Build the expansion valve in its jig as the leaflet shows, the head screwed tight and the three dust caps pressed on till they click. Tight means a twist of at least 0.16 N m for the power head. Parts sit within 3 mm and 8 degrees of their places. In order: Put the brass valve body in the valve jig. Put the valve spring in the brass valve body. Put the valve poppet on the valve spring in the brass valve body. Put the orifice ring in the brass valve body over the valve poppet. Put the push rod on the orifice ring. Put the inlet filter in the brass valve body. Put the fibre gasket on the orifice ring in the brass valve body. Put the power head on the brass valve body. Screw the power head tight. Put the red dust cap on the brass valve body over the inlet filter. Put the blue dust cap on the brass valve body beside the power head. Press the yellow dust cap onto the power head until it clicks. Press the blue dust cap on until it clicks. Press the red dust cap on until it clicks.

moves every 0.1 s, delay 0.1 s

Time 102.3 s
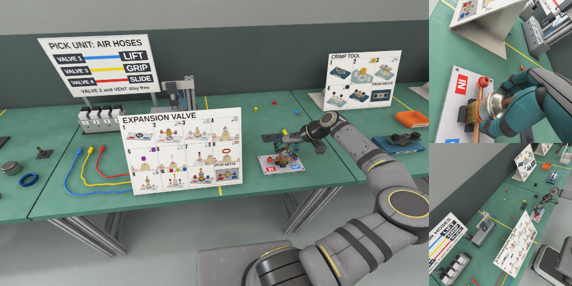C546 R575645377503600501406502534044t513511605i518567605m503567606e596591290

R500501497498435502500
R499500498497456502500
hold
hold
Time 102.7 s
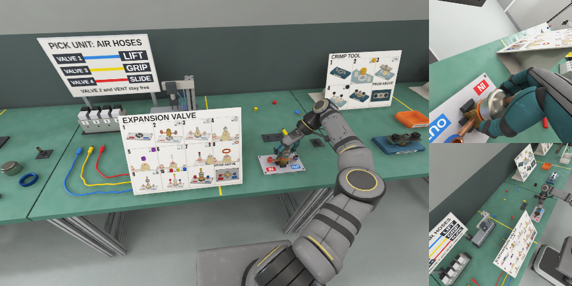C546 R575646376500600502404501471044t513511605i518567605m503567606e587599308

Rt499505500i500495500m500494500
hold
Rt500505500i500495500m500494500
Rt500505500i500495500m500494500
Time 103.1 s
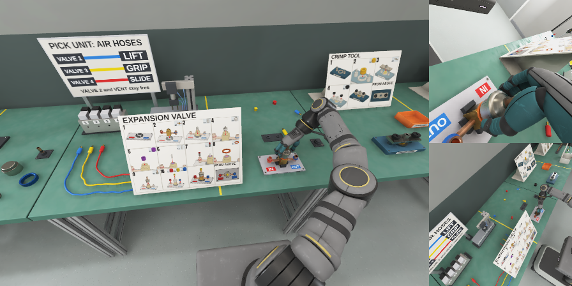C546 R575646376500600500406500466035t512514605i518563605m503561606e585600311

Rt500499500i500496500m500494500
Ri500495500m500499499
R500500500t500505499i500499500m500498499
Rt501513498i500496499m500496499
Rt501519496i500492498m500494498
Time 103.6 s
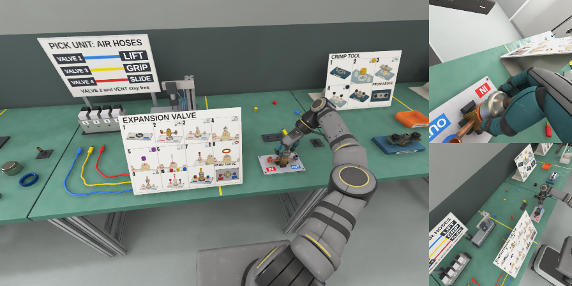C546 R575646376500600500406500466031t512516604i518559605m503560606e585600311

Rt501514497i500493498
R500500500501512500500t501512498
R499501500501534499500e526493467
R499501501501555499500
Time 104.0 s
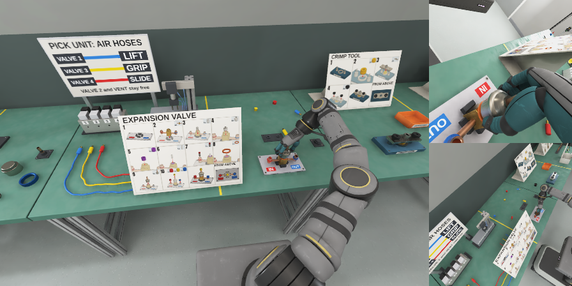C546 R575646376500600500404500471029t513517604i518559605m503559605e586600310

R499501501500569500500i499492498
R499501501500575501500t501514497i499491498m501493498
R499501501501578501500t501516496i499490498e513458437
R499501501501578501500t501517496
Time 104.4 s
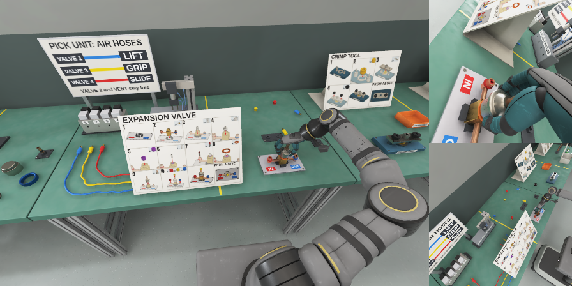C546 R575646376502600500412502548029t513517604i518559605m503559605e596591289

R499502501501578501500
R499503501501575501500
R499504500501571501500
R500504500501566501500
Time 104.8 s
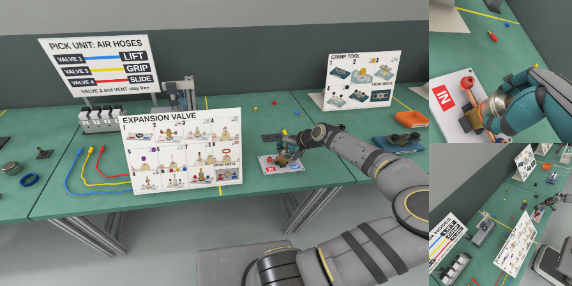C546 R574647377501600498474502596029t511517604i518558605m503559605e585569282

R502502501502561500500e403446525
R503499501502557500500
R503496501502556499500t505517497m500492498e428481521
R503496501502561499500
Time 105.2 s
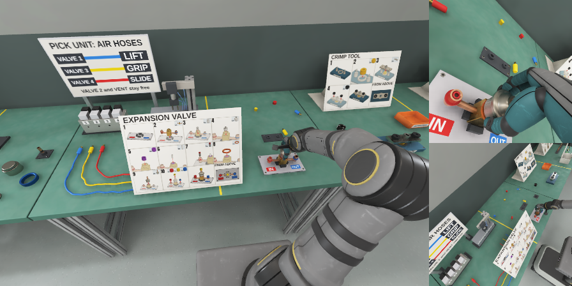C546 R574647377500600498528502596028t511518604i518558605m503560605e564556288

R504496502502568499500
R504497502502574498500
R504497502501577497500
R503497501501578497500
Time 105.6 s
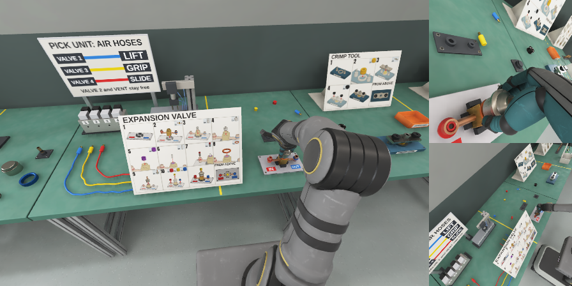C546 R575647377498600500589502546028t513518604i518558605m503559605e549556297

R502498500500578498500
R501498499500578498500e499539548
R501498498499574499500
R500498498499555499500
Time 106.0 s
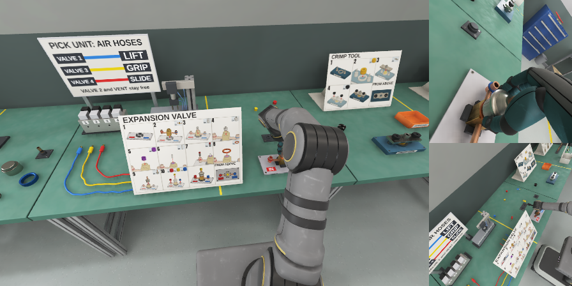C546 R576647377499600501594501467028t513518604i518558605m503559606e548566311

hold
R499498499499514499500
hold
Rt501511498i499494498m501494498
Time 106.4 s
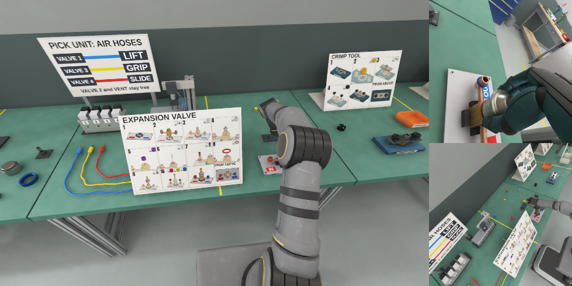C546 R576647376500600501582500443028t513518604i518558605m503559606e548571316

hold
Rt501508499i499495499m501495499
Rt500503500i500498500m500498500
Rt501500500i501500500m499500500
Rt500499500i500501500m499501500
Rt500499500i500502500m500502500
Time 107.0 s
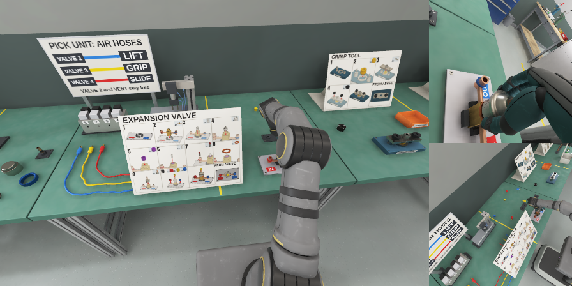C546 R576646376501600500582500442032t513515605i518559605m502560606e548572316

Rt500499500i500503500m500503500
Rt500495499i500506500m500507499
Ri500506500m501506499
Rt500497500
Rt500500501m501501500
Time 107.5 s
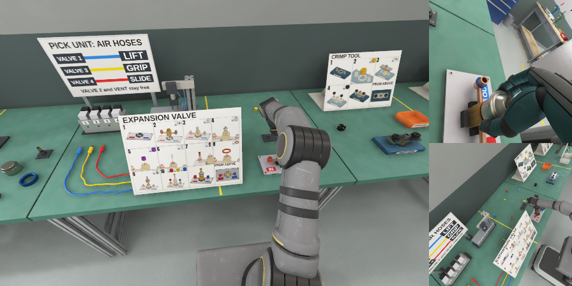C546 R576646376501600500581500442043t513511604i518566605m503567605e548572316

R500500500500497500500t500501500
R501499501500478500500t500501500
R500499501500455500500
R500498501500437500500
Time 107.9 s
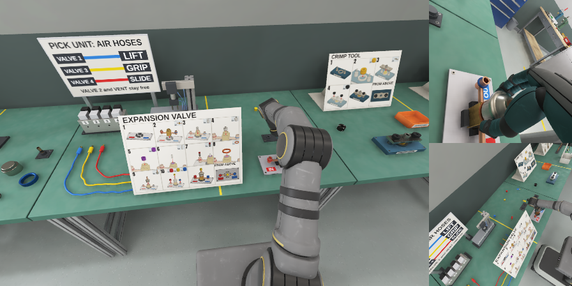C546 R576646377500600500587500450043t513511605i518567605m504567605e548571315

R499498501500428500500
R498498500500424500500
R497499500499423500500
R496499499499424500500
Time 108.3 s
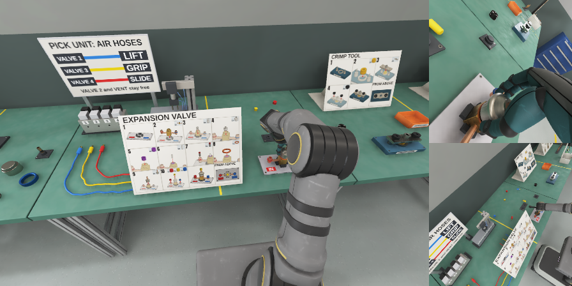C546 R576646377500600500595500532043t513511605i518567605m504567605e548557300

R497500499500427500500e516484465
R498500499500433500500
R499500499501440500500
R500499500501446500500
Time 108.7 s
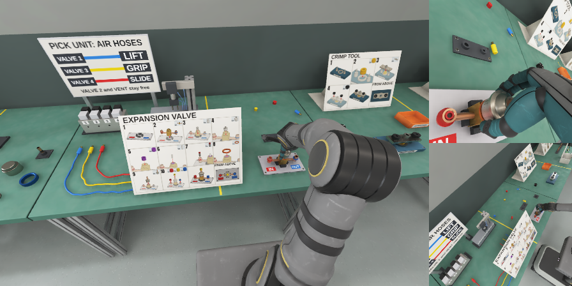C546 R574647377500600498548502588043t513511605i518567605m504567605e553554290

R500499501501446500500
R501498501501444501500
R501495502502440502500
R503491502503434503500
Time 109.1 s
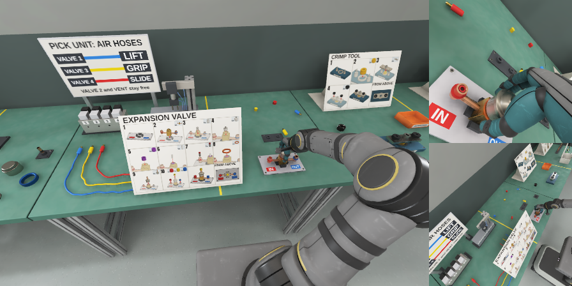C546 R574648376502600497491503600043t513511605i518567605m504567605e576562284

R504491501503429503500
R504493500502425503500
R504497498501423502500
R502499498500422502500
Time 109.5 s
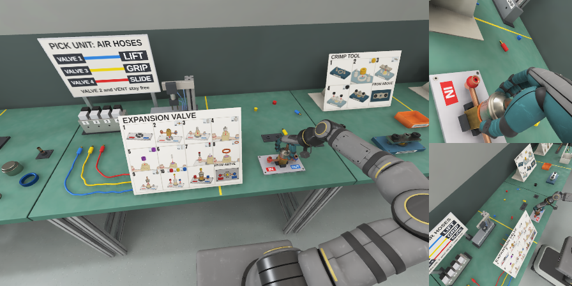C546 R574646377502600500425502566043t513511605i518567605m504567605e596586285

R502501498499422502500
R501501498498422502500
R501501498498429502500
R499500497498450502500
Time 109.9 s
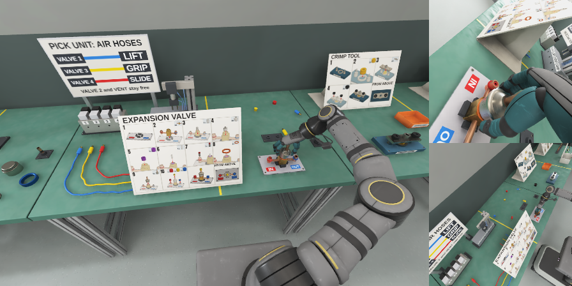C546 R575646376502600502400502490043t513511605i518567605m504567605e590598304

R499500497498472501500
hold
R500500499t500504500i500496500m500496500
Rt500505500i500495500m500495500
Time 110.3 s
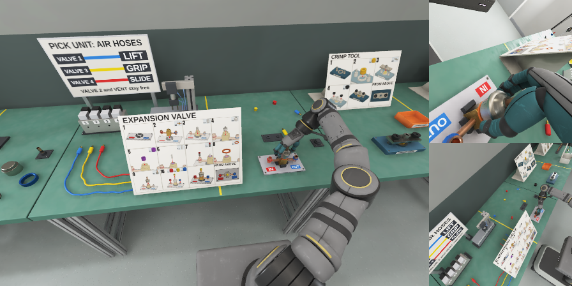C546 R575646376500600501406501467043t513511605i518567605m504567605e586600310

Rt500505500i500495500m500495500
Rt500505500i500495500m500495500
Rt500499500i500495500m500495500
Rt500499500i499500500m500495500
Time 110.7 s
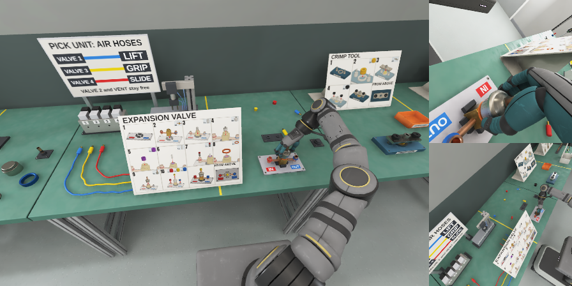C546 R575646376500600500406500466033t513515605i518560606m504560606e585600310

Rt500503500i500499500m500499500
Rt501512498i500495499m500499499
Rt501516497i500491498m500497498
Rt501513497
R499500500500506500500t501513498i499491498m500494499
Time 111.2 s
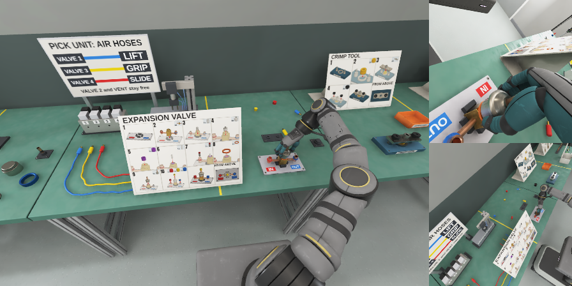C546 R575646376500600500406500467030t513518604i518560605m503560605e585600310

R499500500500527500500e520495476
R499501501500549500500
R499501501501566500500t501513497e537483438
R499501502501574501500t501514497i499490498m500495498
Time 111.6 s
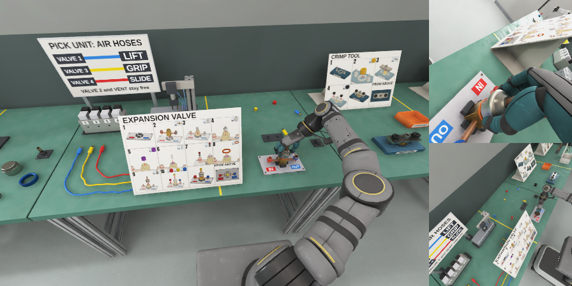C546 R575646376501600500400501495029t513517605i518560605m503559606e589599305

R499501502501577501500t501516496i499489497m500494498
R499501502501578501500t501518496i499488497
R499501501501578501500
R499502501501576501500
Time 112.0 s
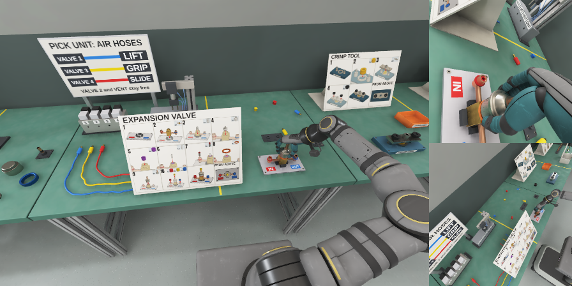C546 R574646377502600499435502576029t513517604i518559605m503559605e595583283

R500503501501573501500
R501504501501569501500
R502502501502564500500e404442525
R502500502502559500500
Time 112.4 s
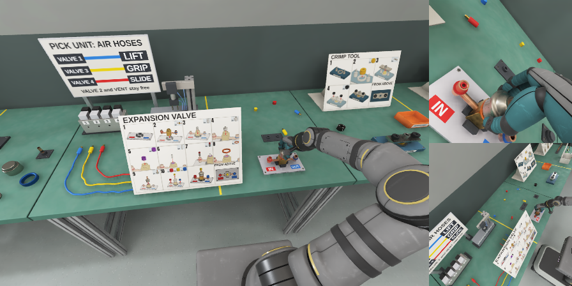C546 R574647377500600498495502600028t511517604i518558605m503559605e579564283

R503497502503555500500e427478522
R503497502502559500500
R504497502502566499500
R504497502501573498500
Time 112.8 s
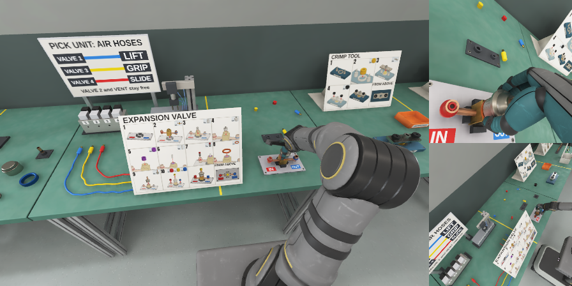C546 R575647377498600499553502585028t512518604i518559605m503560605e555554290

R504497501501576497500
R503498501500578497500
R502498500500578498500
R501499499499578498500
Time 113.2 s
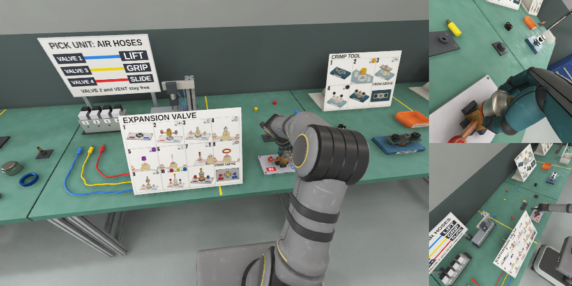C546 R576647377499600501599501511028t512518604i518558605m503559605e548560303

R500499498499576499500
R499499498499559499500
R499499499499536499500
hold
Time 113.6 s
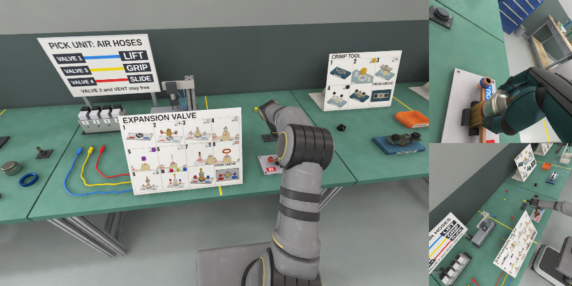C546 R576647376500600501584501446028t512518604i518558605m503559605e547571315

hold
hold
hold
hold
hold
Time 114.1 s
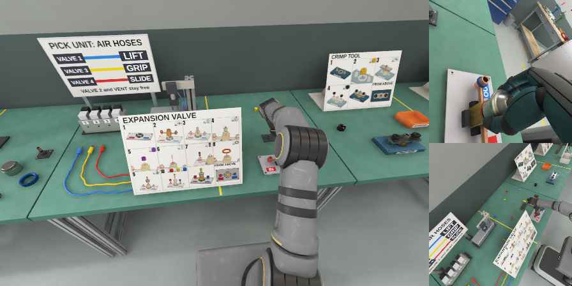C546 R576647376500600500582500442028t512518604i518558605m503559605e547572316

R501498499
R501497499500501500500
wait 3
Rt502511498i500494499m501496499
Rt500502500i500499500m500499500
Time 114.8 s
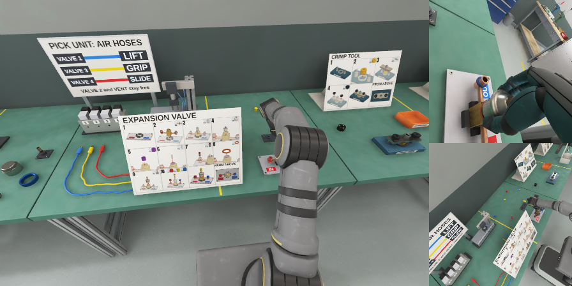C546 R576647376500600500581500442029t512518604i518558605m503560606e547572316

Rt500499500i500501500m500501500
Rt500499500i500501500m500501500
Rt500499500i500502500m500502500
Rt500498500i500503500m500503500
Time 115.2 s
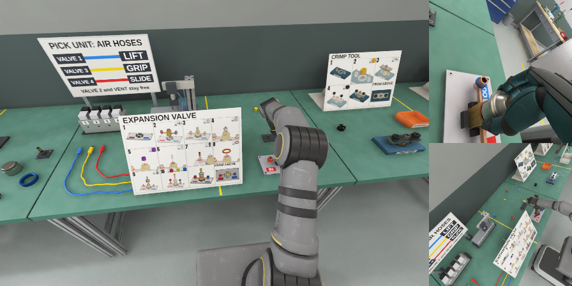C546 R576647376501600500581500441033t512515605i518560605m503561606e547572316

Rt500495500i500506500m500507500
Rt501496500i500506500
Rm501503500
Rt501500500m501501499
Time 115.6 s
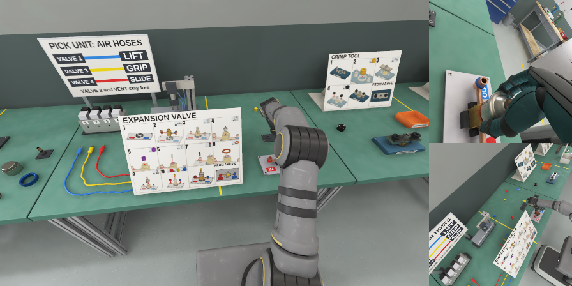C546 R576646376501600500581500441042t512511605i518565606m503567606e547572316

R500500500500491500500t500501500
R500499501500470500500e501481482
R500498501500449500500
R499498501500433500500
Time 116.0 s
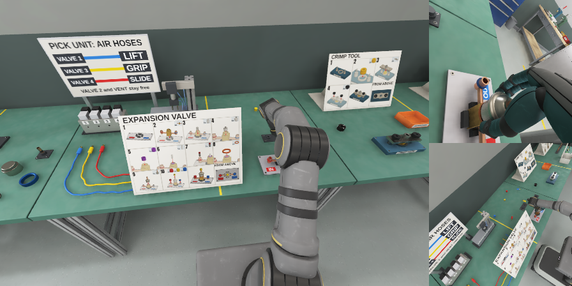C546 R576647376500600501589500454044t513511605i518567605m504568605e547568312

R498498501499426500500
R497498500499423500500
R497499499499423500500t500501500
R497499499500425500500
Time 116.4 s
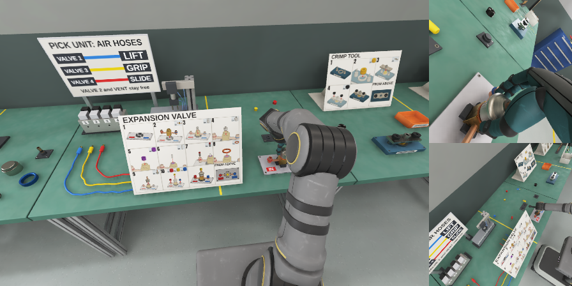C546 R576646377500600500596500528044t513510605i518567605m504568605e548557299

R498500498500428500500t500502499
R498500499501436500500t500501500
R499500499501443500500
R501499500501448500500
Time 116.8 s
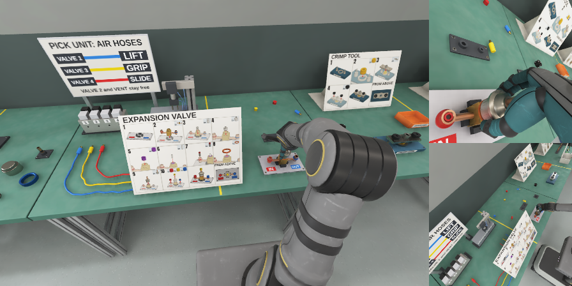C546 R575647376500600498551502586043t513512604i518567605m504568605e553554290

R501499501501447500500
R501497502502444501500
R501494502502438502500
R502491501503433502500
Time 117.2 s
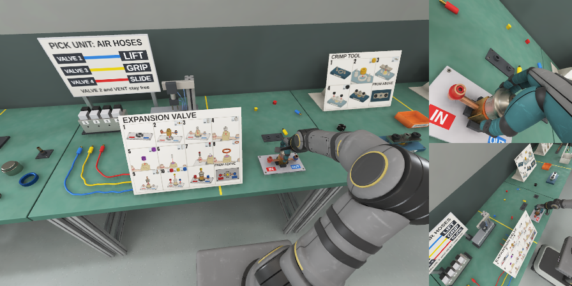C546 R574648376502600497504503600043t513512605i518567605m504568605e569558285

R504491501503428503500
R504494500502425503500
R504498499501423502500
R502500498500422502500
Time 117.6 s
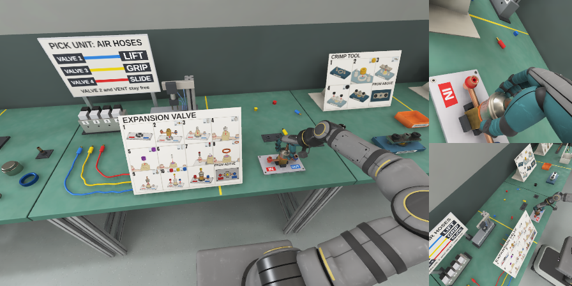C546 R574646377502600500429502571043t513512605i518567605m504568605e595585285

R501501497499422502500e487547564
R501501497498422502500
R501501498498432501500
R500501498498454501500
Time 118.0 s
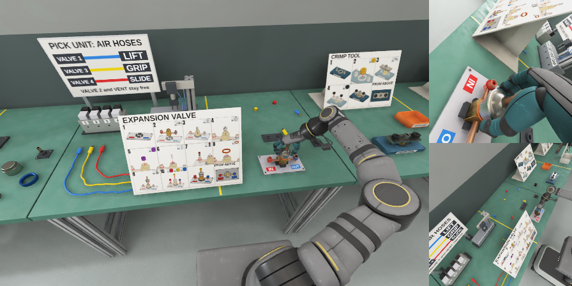C546 R575646376502600502400502506043t513512605i518567605m504568605e593596299

R499500498498475501500
hold
Rt500505500i500495500m500495500
hold
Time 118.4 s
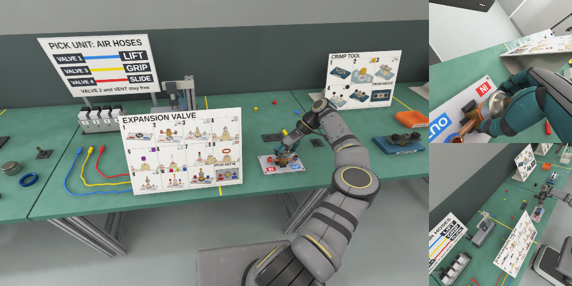C546 R575646376500600501406500466043t513512605i518567606m504568605e585600310

Rt500505500i500495500m500495500
Rt500501500i500494500m500495500
Rt500499500i500494500m500495500
Ri500499499m500498500
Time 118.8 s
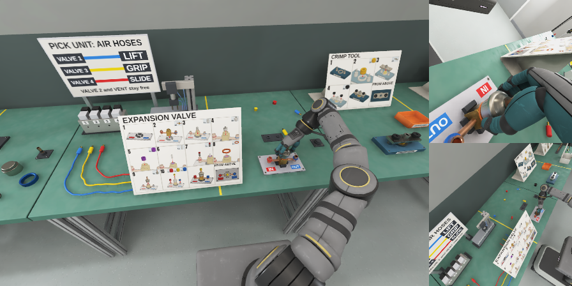C546 R575646375500600500406500466033t513515605i518561606m504561605e585600310

Rt500508499i499497499
Rt501516497i499493498m500498499
Rt501521495i499489497m500496498
Rt501518495i500488497m500495498
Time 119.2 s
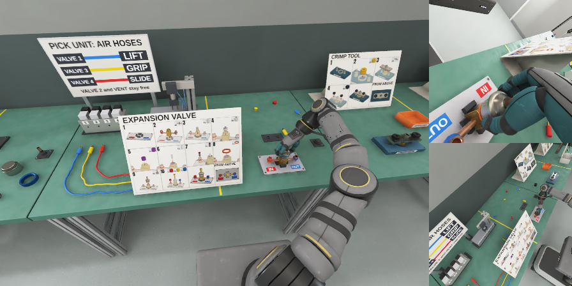C546 R575646375500600500406500466030t513517605i518560605m504561605e585600310

R499500500500511500500t501517496i499487497m500493498
R499500501500532500500i499487497e523494470
R499501501501553500500t501511498i499491498m500495499
R499501502501568500500t501512498i499490498
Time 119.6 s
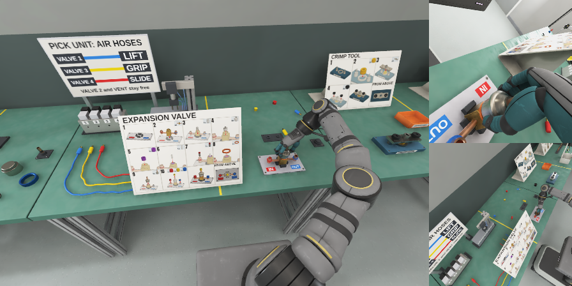C546 R575646375501600500402501482029t513518604i518560605m503561605e590598304

R499501502501575500500t501514497i499489498m500494499
R499502502501577501500t501517496i499488497
R500502501501578501500t501518496m500494498e495446447
R500502501501578501500
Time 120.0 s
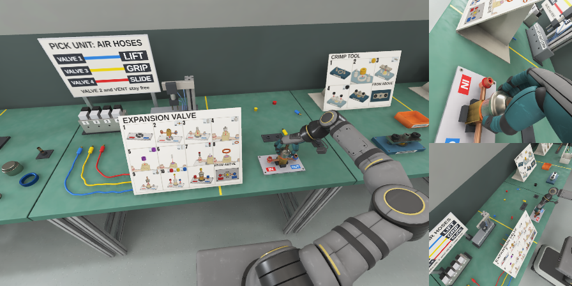C546 R574646377502600500417501555029t513518604i518559605m503560605e596586285

R501503501501576501500
R501504501501572501500
R502504500501568501500
R504502501502561500500e407447525
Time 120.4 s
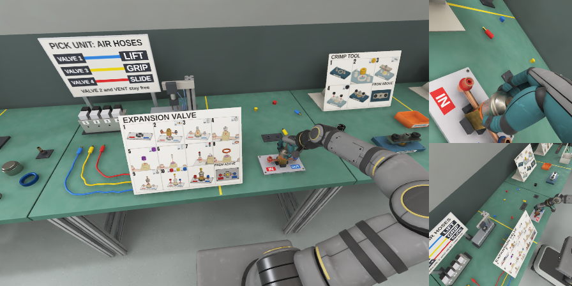C546 R574646377501600498472502596028t513518604i518558605m503560604e585568282

R505498502502555499500e415465524
R505496501502550499500
R505496501502553499500t499516496
R505496501502562499500
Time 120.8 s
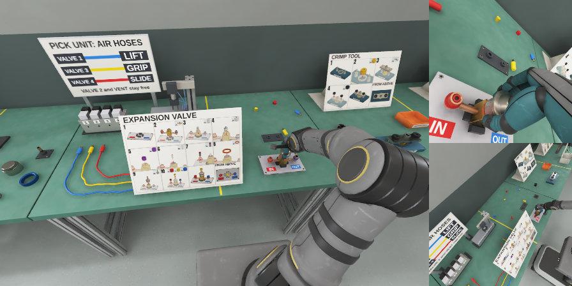C546 R574648377499600499538502592027t514519604i518558605m503560605e555554290

R506496501501570498500
R506497501501575498500
R505497500501577497500
R503498499500578498500e494530545
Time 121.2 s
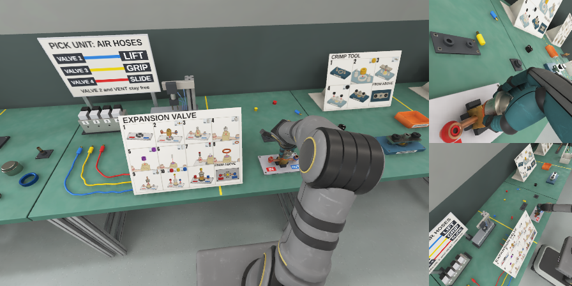C546 R575647377498600500585502553027t513519604i518558605m503561605e548555296

R502499498500578498500
R501499498500578499500
R500499498499563499500
R499499498499541499500i499492498m501492498
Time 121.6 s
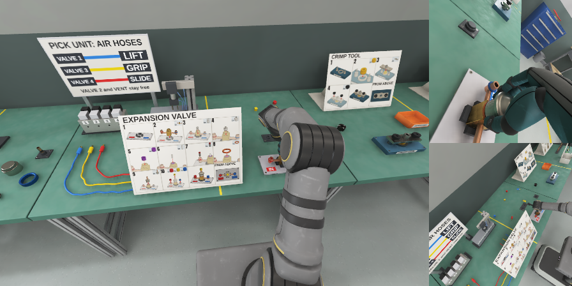C546 R576647377499600501596501474027t511519604i518557605m503561605e546565310

hold
Rt503514497i499493499m501493498
Rt503511498i500495499m501494498
R500499500
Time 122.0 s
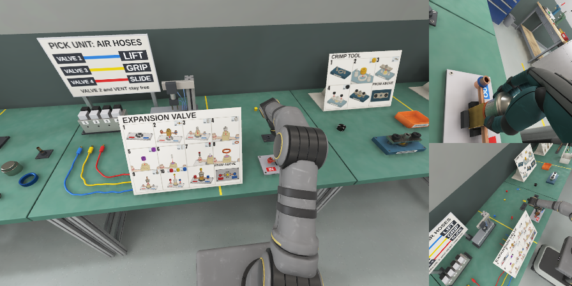C546 R576647376500600500581500442027t511519604i518557605m503561605e546572316

hold
hold
Rt501508499i499496499m500496499
Rt500502500i500499500m500499500
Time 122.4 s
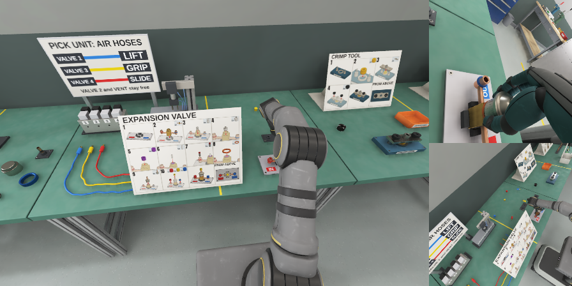C546 R576647376501600500581500442028t512519604i519557605m504561605e546572316

Rt500499500i500501500m500501500
Rt500499500i500502500m500502500
Rt500499500i500502500m500502500
Rt500498500i500502500m500503500
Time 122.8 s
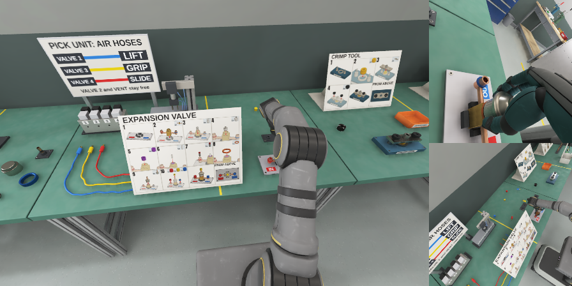C546 R576647376501600500581500442031t512516605i519559605m504562606e546572316

Rt500494500i500507500m500506500
Rm500504500
Rt500496500i499505500
Rt500499500
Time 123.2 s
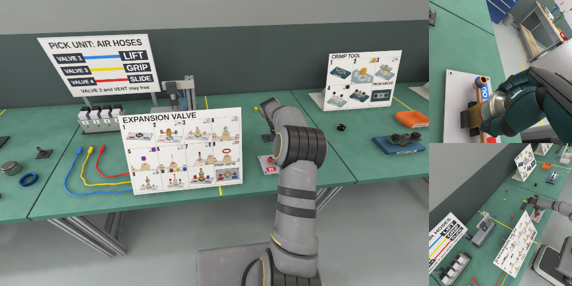C546 R576647376501600500581500442042t512511605i519565605m503567606e546572316

R500500500500495500500t500501500
R500499501500475500500
R500498501500453500500
R500497501500435500500e501461460
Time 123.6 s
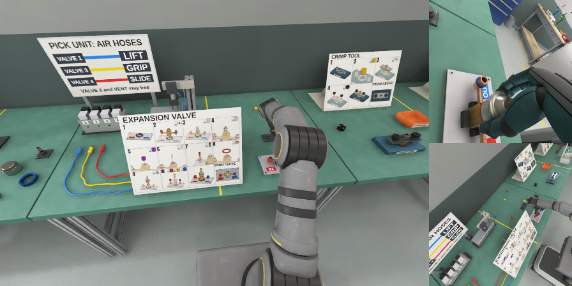C546 R576647376501600500587500451043t512511605i518567605m504568606e546568313

R499498501500427500500
R498498500500424500500
R497499500500423500500
R497499499500424500500
